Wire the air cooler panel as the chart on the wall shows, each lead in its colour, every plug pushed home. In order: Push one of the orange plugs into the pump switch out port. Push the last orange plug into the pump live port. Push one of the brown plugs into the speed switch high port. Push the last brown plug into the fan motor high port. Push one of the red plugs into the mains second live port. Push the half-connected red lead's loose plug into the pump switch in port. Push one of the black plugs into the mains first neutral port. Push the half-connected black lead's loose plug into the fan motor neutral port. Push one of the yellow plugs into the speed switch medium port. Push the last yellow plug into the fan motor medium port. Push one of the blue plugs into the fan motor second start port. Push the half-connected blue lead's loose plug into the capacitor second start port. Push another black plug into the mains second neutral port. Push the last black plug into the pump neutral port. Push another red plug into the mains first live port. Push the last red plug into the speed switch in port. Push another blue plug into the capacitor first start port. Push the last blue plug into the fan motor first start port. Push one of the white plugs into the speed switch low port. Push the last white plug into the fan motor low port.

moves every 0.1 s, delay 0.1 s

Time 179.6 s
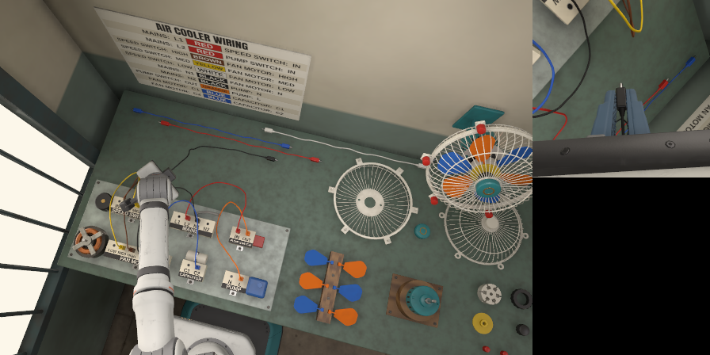C574 R426780328482589542439457566011e453698219

R528500465505490484500
R528500465505489485500
R528500465505489485500
R528500465506489485500
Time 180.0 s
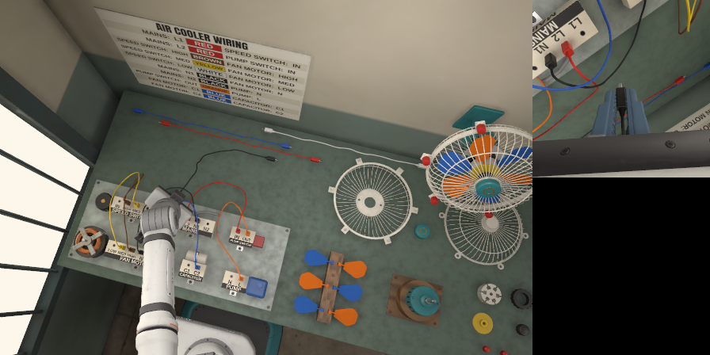C574 R436780316493588546423466554011e456696203

R528500464506490484500
R528501464505490484500
R526509469502490485500
R522519476499489485500
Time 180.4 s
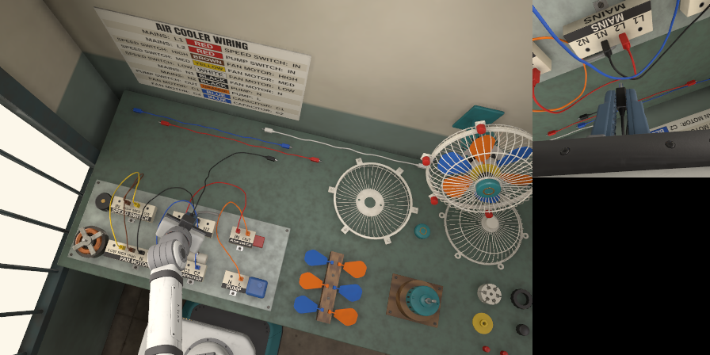C574 R449780300506584554409482537011e459697185

R513529485496490487500
R506533492495491489500
R501531498497494494500
R500526500
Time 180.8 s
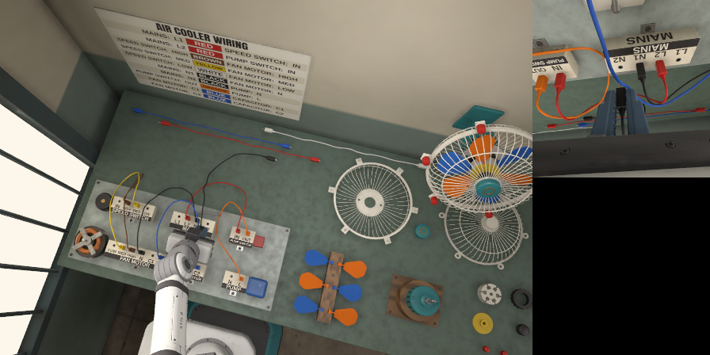C574 R454790294512584552403498526011e459697183

R500515500
hold
hold
hold
R500507501
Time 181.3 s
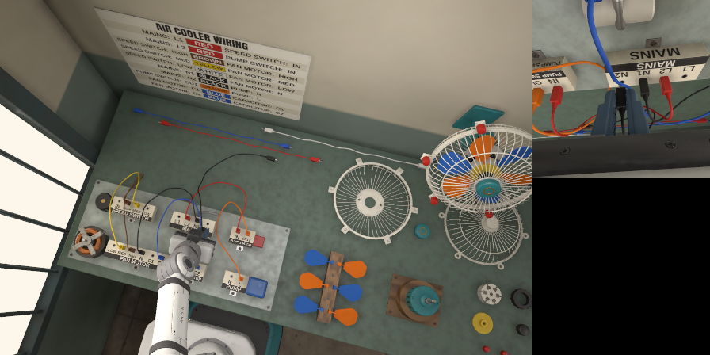C574 R454797294512585552403500523011e459697187

R500513503
R500513506
R502507509
R506503510
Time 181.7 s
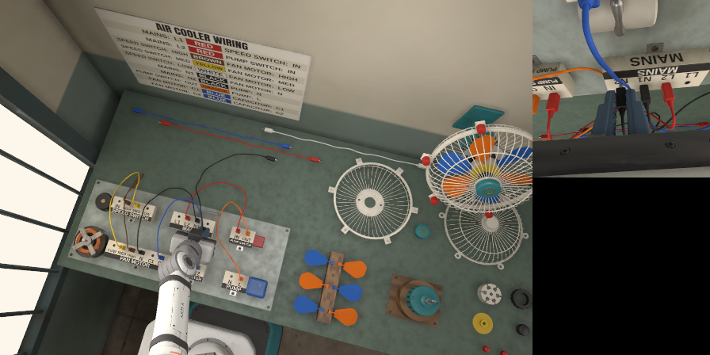C574 R454801296512585552403500523011e458696191

R508501511
R507500512
R505500513
R500500510
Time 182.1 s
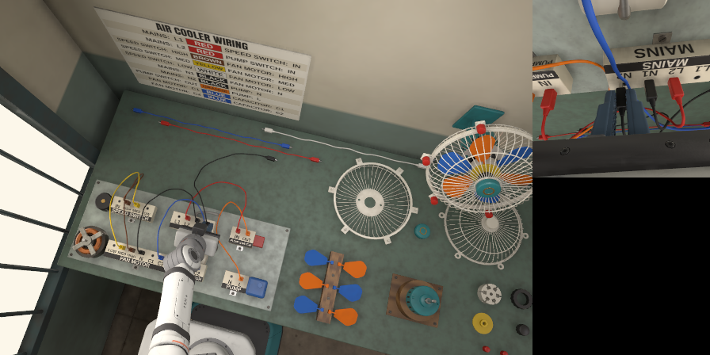C574 R456802300512585552403500523011e457696196

R496500504
R495499498
R497499494
R499500494
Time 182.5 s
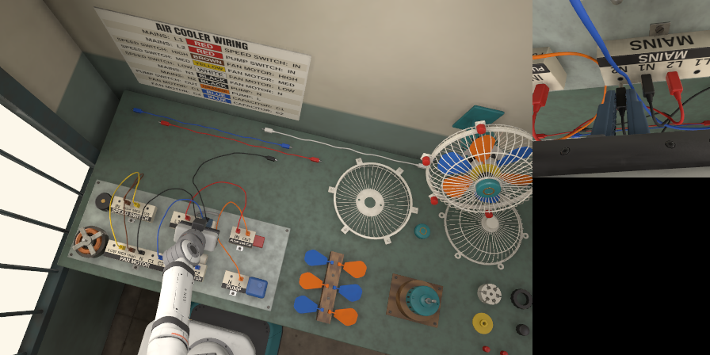C574 R455802302512585552403500523011e457696198

R499503496
R499507498
R499510499
R500513500
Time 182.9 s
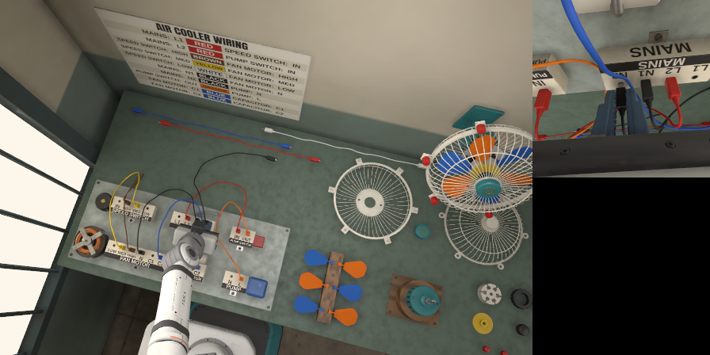C574 R455802300512584552403500523011e457696197

R500515500
R500513500
hold
hold
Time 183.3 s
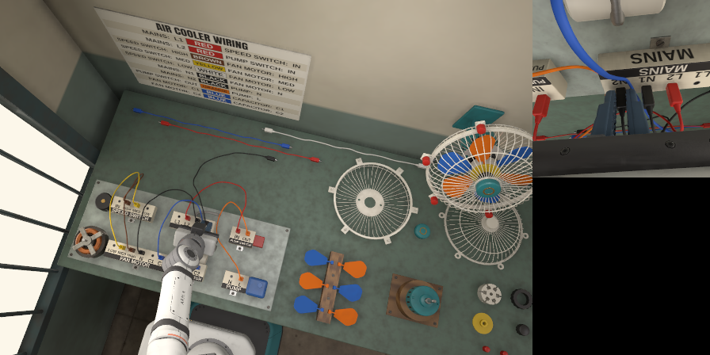C574 R455804300513583554403500523011e457696199

R500506500
R500501500
R500499500
hold
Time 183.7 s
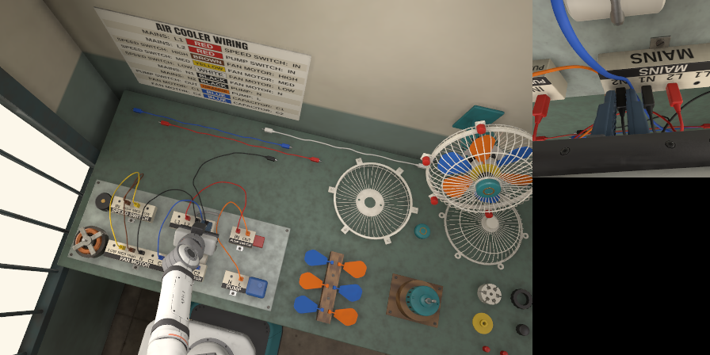C574 R455804300513584553403500523011e457696198

R500498500
hold
hold
R500498500500500500510
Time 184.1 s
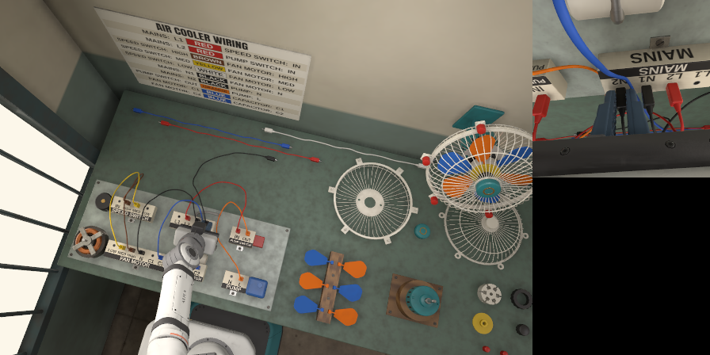C574 R455804300512585552403500523011e457696199

R500498500500500500507
hold
hold
R500498499500500500504
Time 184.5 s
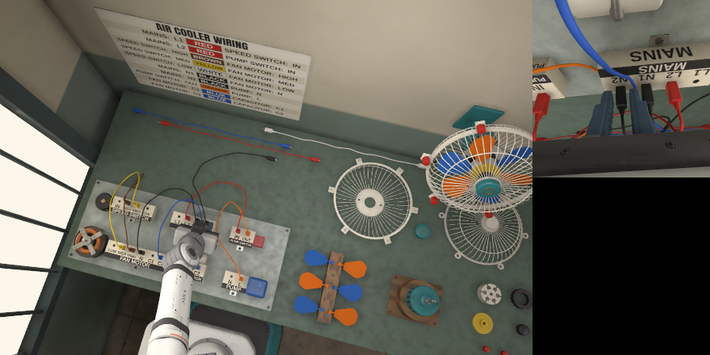C574 R455804300512585552403500523018e457696198

R498487492
R496473486500499499500
R496466484500495496500
R497466489500491492500
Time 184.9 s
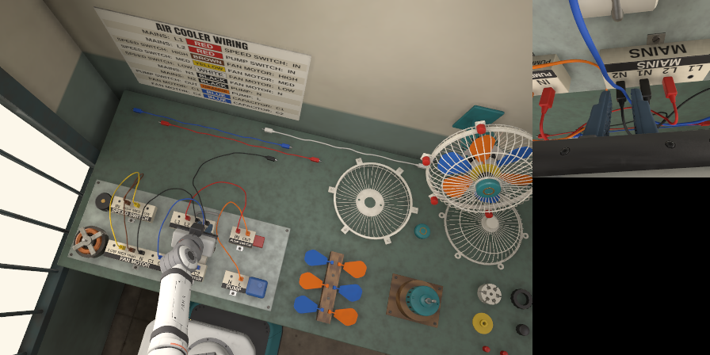C574 R454798298512585552403500523022e458696192

R499469495500488489500
R500470500500487487500
R503473505498487486500
R506478509496488485500
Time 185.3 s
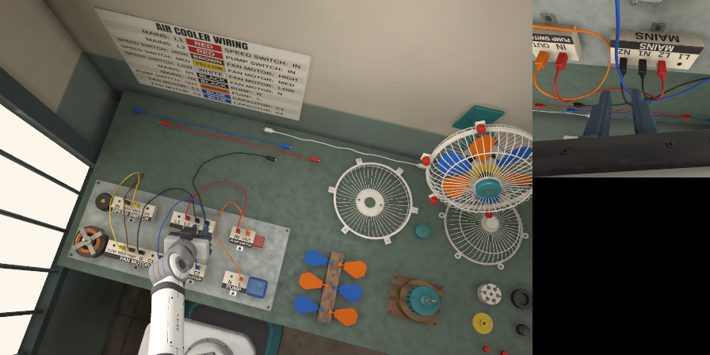C574 R454785295516583554401514508022e460698181

R510487516493490485500
R513495522491491485500
R515500527489492485500
R516501526489493486500
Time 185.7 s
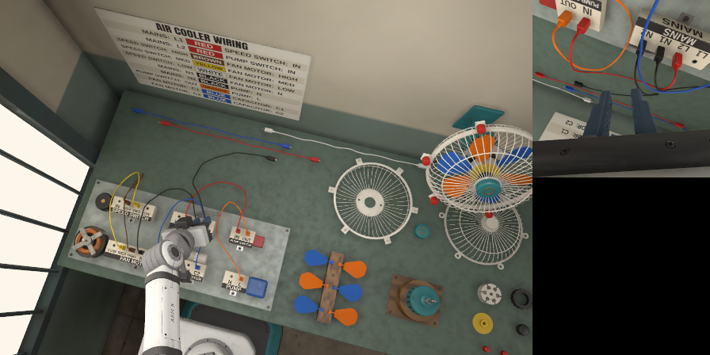C574 R456779299524582551405532493022e459697187

R516500526489493486500
R516500526488492486500
R516500527488492486500
R516501527488492487500
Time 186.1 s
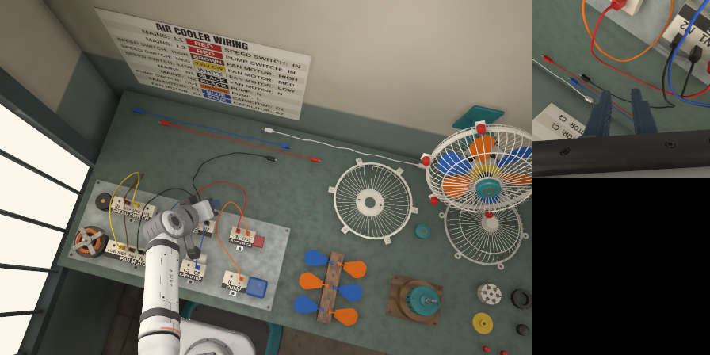C574 R463779312537584540417549474022e456696203

R517501527488493487500
R517500527487493488500
R517500528487492488500
R517500528486492488500
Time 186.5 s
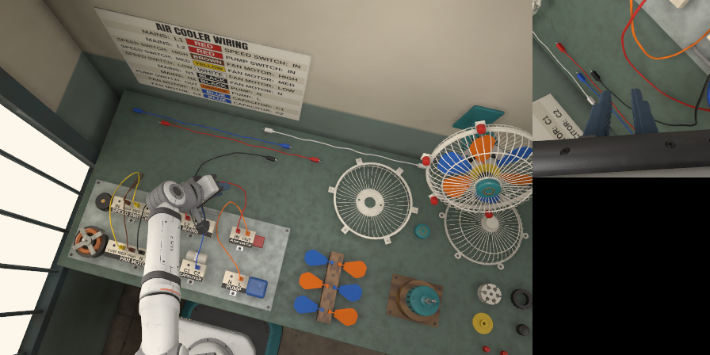C574 R470779323548582530430557457022e454698219

R517500529486493488500
R518500529486493488500
R518500530486493489500
R518501530485493489500
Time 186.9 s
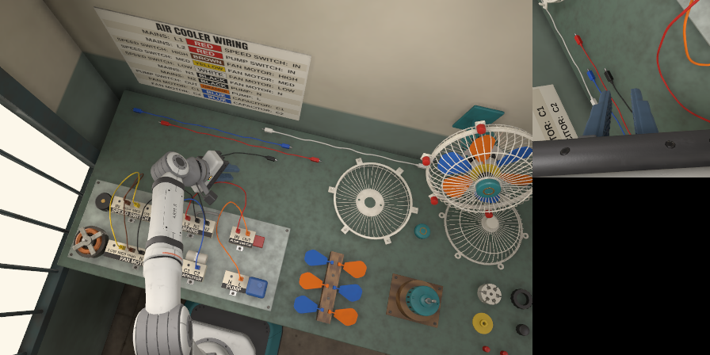C574 R477779335559578519445557438022e452703236

R518504530485494490500
R518508529484494490500
R516513525484494491500
R513518522483495492500
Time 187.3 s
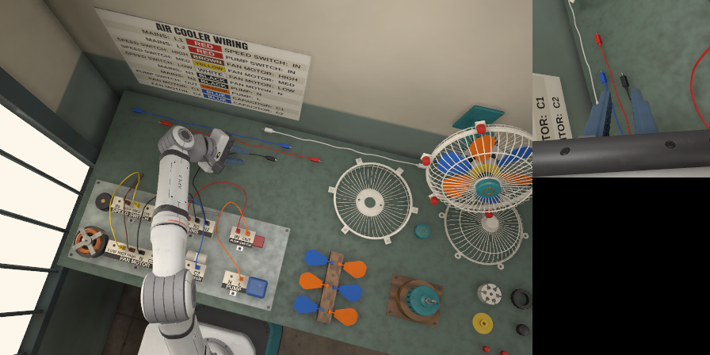C574 R484781347569572509459548423022e452712253

R510521517483495493500
R509524514482495493500
R508525511482496494500
R508526509482496494500
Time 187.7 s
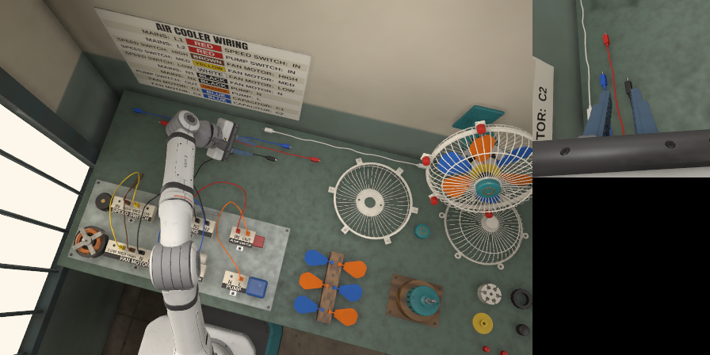C574 R488789355576565497469531410022e451724268

R508526506481497495500
R508526503482497495500
R508526502485498497500
R507523500490499498500
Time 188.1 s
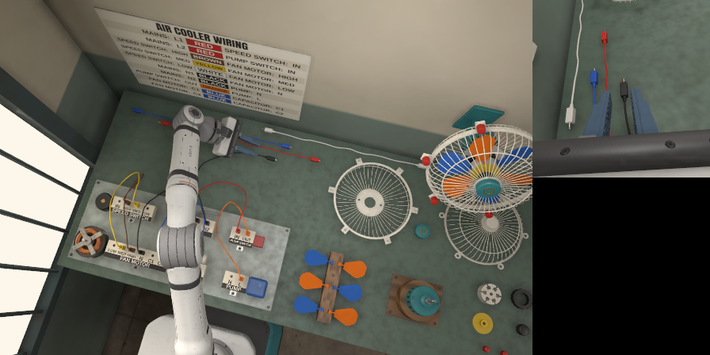C574 R491799358581557484475509404022e451737279

R504514499495499499500
hold
hold
hold
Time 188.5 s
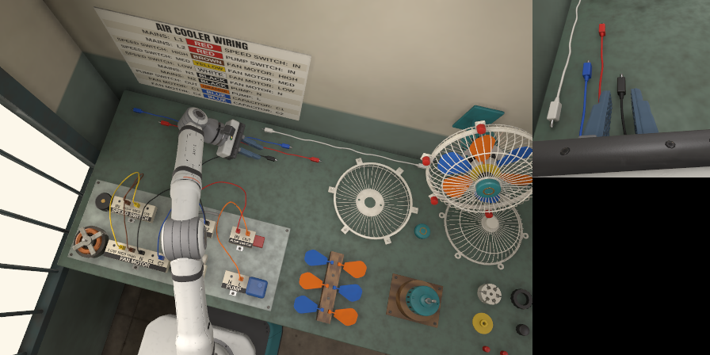C574 R493806358582553480477500403022e451742283

R509503498500501500500
R517506496500502500500
R521509495500503500500
R516509496
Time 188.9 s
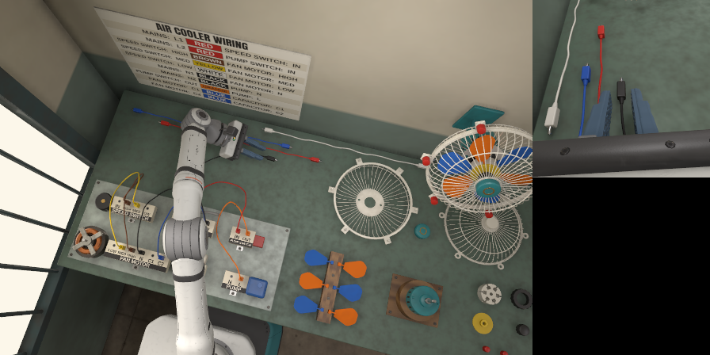C574 R496807357582553479476500403022e453742283

R512509496500501500500
R508509497
R504509499
R501507500
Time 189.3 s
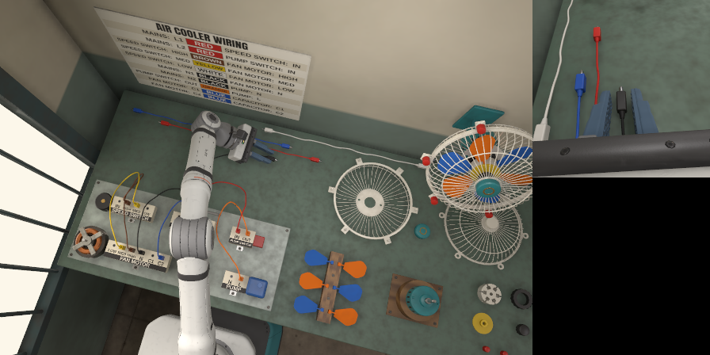C574 R502811356582553478474500404022e456743283

R500504500
hold
R500501500500500500478
hold
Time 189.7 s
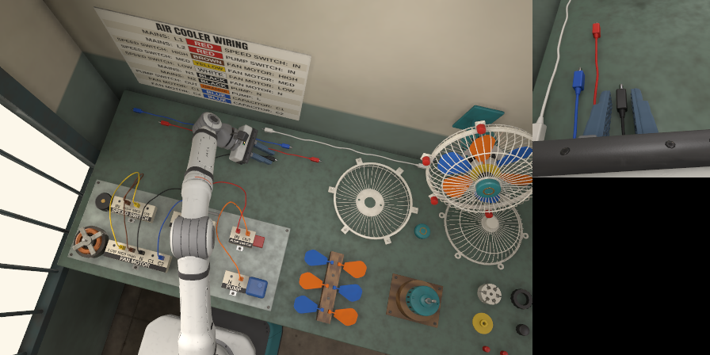C574 R502812356582553478474500404022e456744284

hold
hold
hold
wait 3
R500488500501500500500
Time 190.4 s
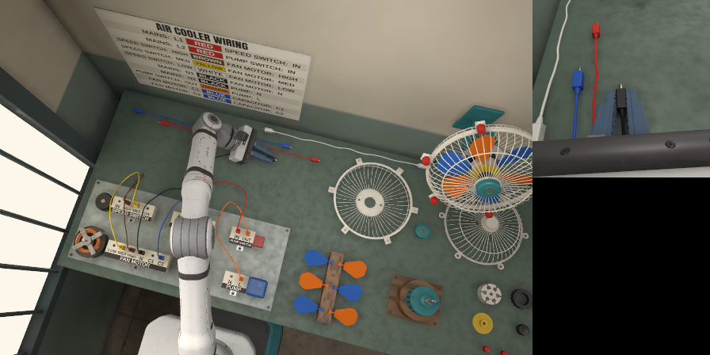C574 R502812356582553478474500404011e456744284

R500476500503501501500
R500469500508502504500
R500472499513503506500
R498474494515504508500
